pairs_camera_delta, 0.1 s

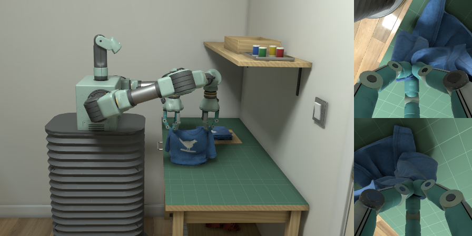R 150 48 1682, -3 96 27, 55 25 -80, 0, tips 0 -5 147, 5 3 148, -10 6 146. L -21 49 1662, -3 96 27, 45 -23 86, 2, tips 0 7 147, 7 -5 148, -10 -7 146. Base. Camera 672, 3 -96 -28

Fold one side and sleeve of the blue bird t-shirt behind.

R: position x=+0 y=+0 z=+1 grip=+37 thumb thumb_x=+0 thumb_y=+26 thumb_z=-19 index index_x=-34 index_y=-19 index_z=-31 middle middle_x=+32 middle_y=-18 middle_z=-25 | L: position x=+0 y=+0 z=+1 rotation rx=-0.1 ry=+0.0 rz=+0.0 grip=+30 thumb thumb_x=+0 thumb_y=-27 thumb_z=-18 index index_x=-32 index_y=+20 index_z=-29 middle middle_x=+29 middle_y=+18 middle_z=-23 | base forward=-1 left=-27 turn_left=+0.0
